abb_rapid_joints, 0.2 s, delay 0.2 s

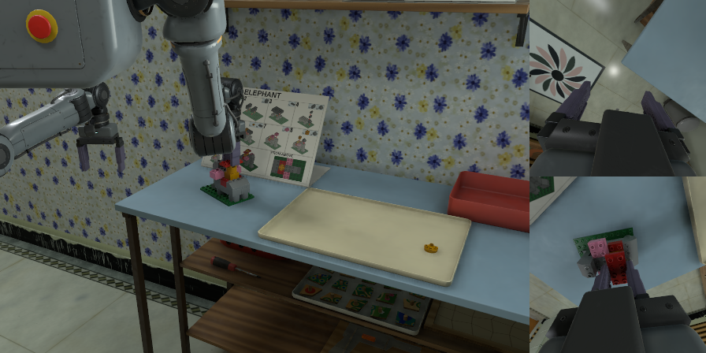R joints 20 1 -11 77 35 -98 22, 537 -228 123, 0 0 -100, -73 -69 0, 31. L joints 5 -2 -17 97 0 -103 16, 446 126 131, 0 0 -100, 0 -100 0, 94. Torso joints 561. Base. Camera -807 -444 626, 92 8 -38, 8 -100 -1
T_ROB_R: MoveAbsJ [20.4,1.1,-11.4,77.1,35.5,-98.5,21.8], vmax, fine, tool0;
T_ROB_R: g_MoveTo 30.7;
T_ROB_L: MoveAbsJ [5.4,-1.5,-16.7,97.2,0.5,-102.9,16.3], vmax, fine, tool0;
T_ROB_L: g_MoveTo 94.0;
Set_torso [560.9];
Set_base [0.0,0.0,0.0];

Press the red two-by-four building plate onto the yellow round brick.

T_ROB_R: MoveAbsJ [20.4,0.9,-11.2,76.6,35.4,-97.9,21.7], vmax, fine, tool0;
T_ROB_R: g_MoveTo 0.0;
Set_base [0.0,-0.1,0.0];
